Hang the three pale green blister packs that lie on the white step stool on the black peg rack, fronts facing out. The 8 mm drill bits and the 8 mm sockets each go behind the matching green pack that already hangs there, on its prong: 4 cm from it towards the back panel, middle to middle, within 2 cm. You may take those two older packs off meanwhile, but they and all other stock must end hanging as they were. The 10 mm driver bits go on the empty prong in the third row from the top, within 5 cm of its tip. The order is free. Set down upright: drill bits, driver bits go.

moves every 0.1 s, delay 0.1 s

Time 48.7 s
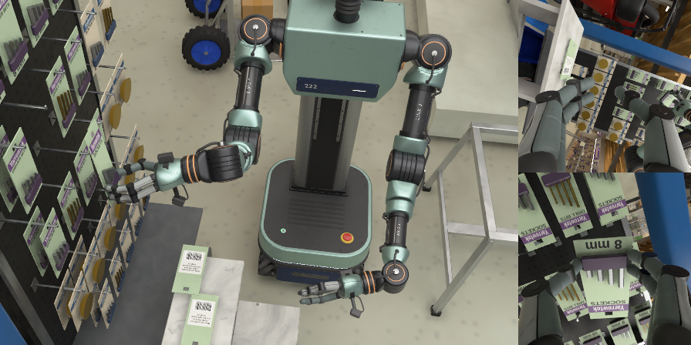C549 R429740456401516498498475403062t500460645i512539647m488539647e495780519 L539841441402513485491403479028t500523645i512478647m488478647e611809525

R476479518515507509500 L501502502488502497500
R476480517514507509500 L501501501492501498500
R474482516512506508500
R474487513509504505500
R476493509504502502500
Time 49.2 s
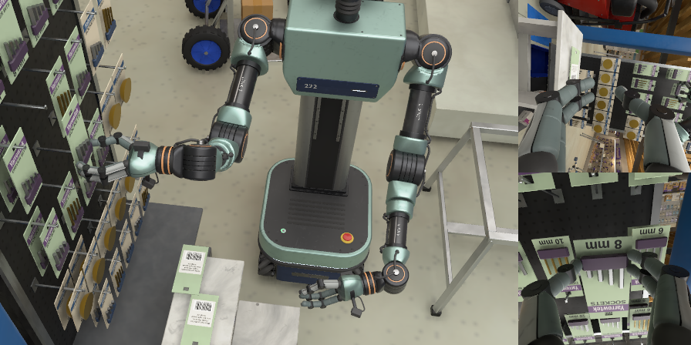C549 R415731464401501511489498401062t500460645i512539647m488539647e486778520 L539842442402514485487401492028t500523645i512478647m488478647e611809525

R483497505
R493498502
hold
hold
hold
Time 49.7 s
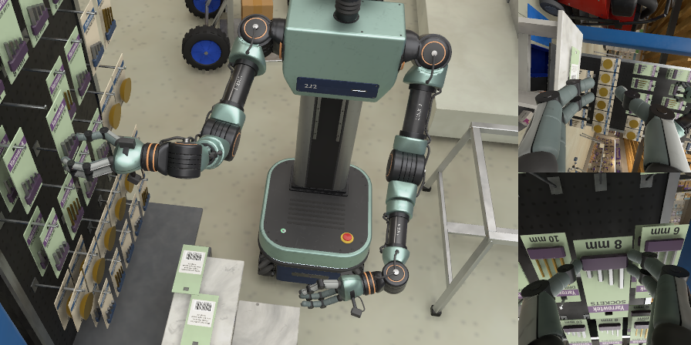C549 R410730465401501512488499401062t500460645i512539647m488539647e483778520 L539842442402514485487401492028t500523645i512478647m488478647e611809525

hold
R498499502
R495498502
R492498502
R491499503
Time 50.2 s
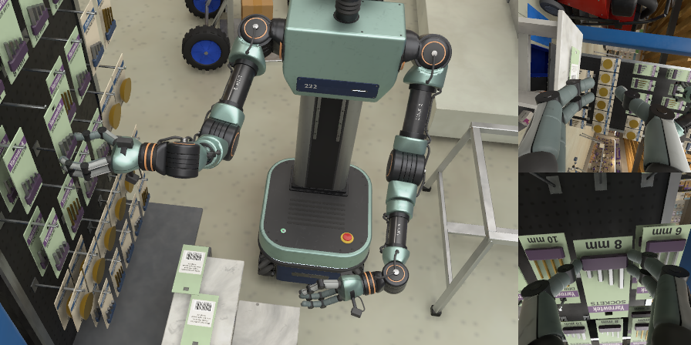C549 R408730465401501512488499401062t500460645i512539647m488539647e481777521 L539842442402514485487401492028t500523645i512478647m488478647e611809525

R490499503
R489498503
R489498503
R490498503
R494498502
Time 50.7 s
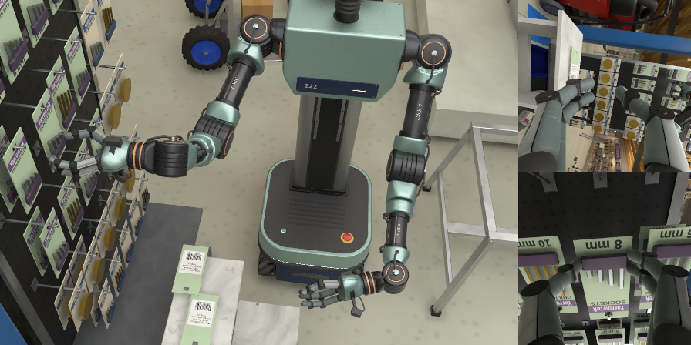C549 R402730466401501512488499401062t500460645i512539647m488539647e477776522 L539842442402514485487401492028t500523645i512478647m488478647e611809525

hold
hold
hold
hold
hold
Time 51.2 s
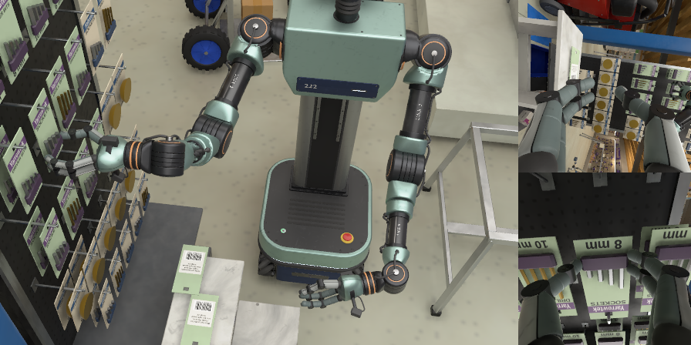C549 R401730466401501512488499401062t500460645i512539647m488539647e477776522 L539842442402514485487401492028t500523645i512478647m488478647e611809525

hold
hold
R493499503
R484499504500499501500
R478499505
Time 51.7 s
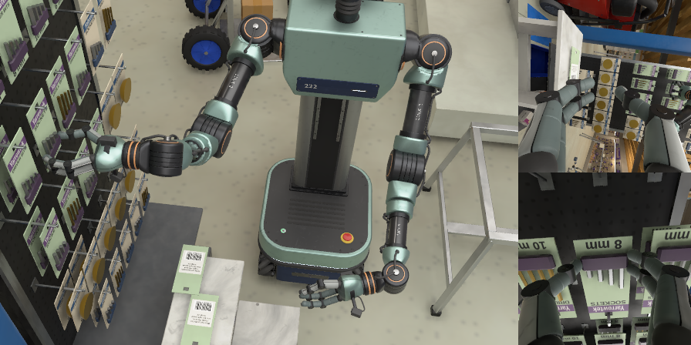C549 R399730466401501511489499401062t500460645i512539647m488539647e476776522 L539842441402514485487401492028t500523645i512478647m488478647e611809525

R478500505
R484500504
R491501502t500508499i500493499m500493499
R496500502t500503500i500498500m500497500
Rt500499500i500501500m500501500
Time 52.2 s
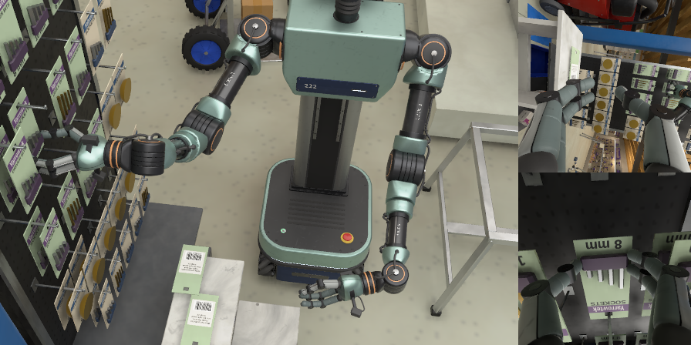C549 R390731468401500511489499401062t500460645i512539647m488539647e471775524 L539842442402514485487401492028t500523645i512478647m488478647e611809525

R501499501t500498500i500502500m500502500
R502499501t500498500i500503500m500503500
hold
Rt500496500i500504500m500504500
Rt500495500i500505500m500504500
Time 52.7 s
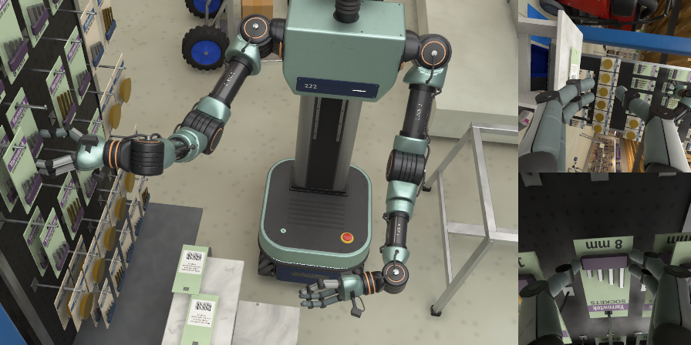C549 R390732468401500511489499401068t500457645i512542647m488542647e470775525 L539842442402514485487401492028t500523645i512478647m488478647e611809525

hold
hold
hold
Rm500501500
hold
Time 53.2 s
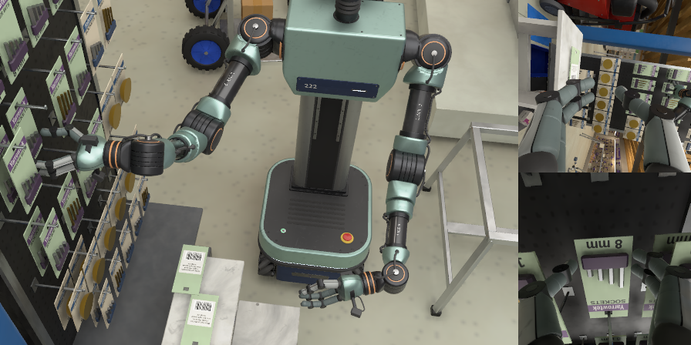C549 R390732468401500511489499401076t500453645i512546647m488546647e470775525 L539842442402514485487401492028t500523645i512478647m488478647e611809525

hold
R515498500
R529498498
R538498497
R541501497
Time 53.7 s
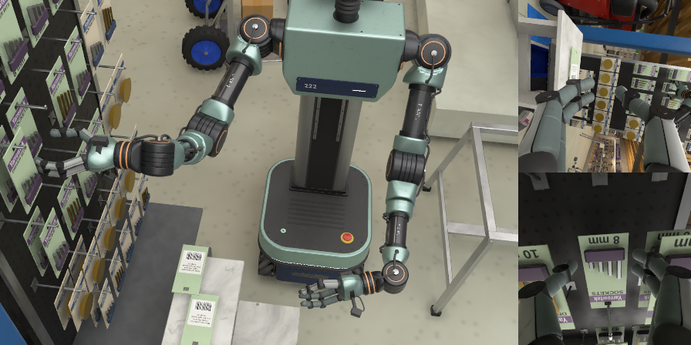C549 R400731467401500510490499401077t500453645i512546647m488546647e476778523 L539842442402514485487401492028t500523645i512478647m488478647e611809525

R540512500
R538525503
R534536507501501501500
R530542512
R524546516500501501500
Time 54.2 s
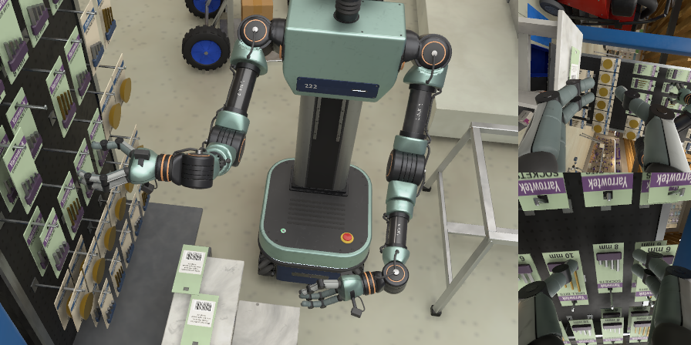C549 R419746469401499511489500401077t500453645i512546647m488546647e488792527 L539842441402514485487401491028t500523645i512478647m488478647e611809525

R520547519
R513548522
R506549523500501500500
R498550524500502500500
R491548524
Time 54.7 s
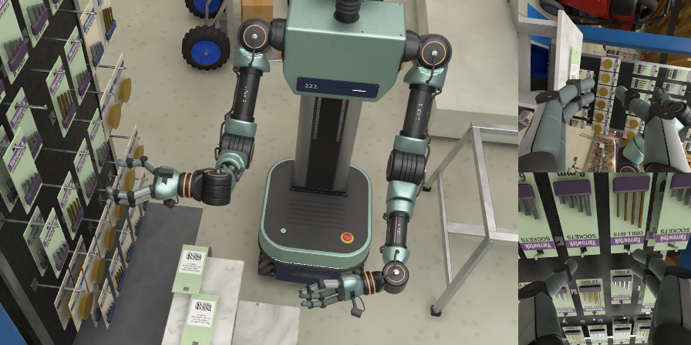C549 R424773480401499512488499401077t500453645i512546647m488546647e492811542 L539842442402514485487401492028t500523645i512478647m488478647e611809525

R487546524501501500500
R486543524
R488534520500500501500
R491525516
R496512509
